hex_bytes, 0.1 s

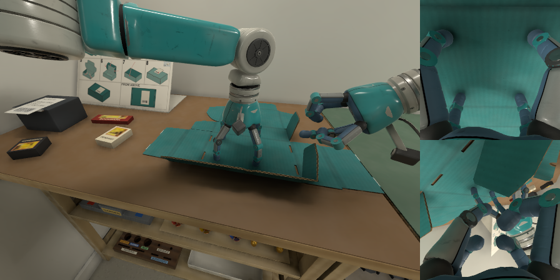R 192 166 279, -70 64 31, -66 -75 5, 12, tips 0 -6 126, 19 0 91, 0 20 91, -19 0 91. L 70 244 325, 1 100 0, -85 1 -53, 110, tips 0 62 123, 62 0 123, 0 -61 124, -62 0 123. Base. Head 13 34. Camera 259, 0 56 83, 100 0 0

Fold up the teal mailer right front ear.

8397C979D86E7938BCE948008407E88008008008008008008008008008008008008008008002138008008008008008008008008008158007FD800800800800800
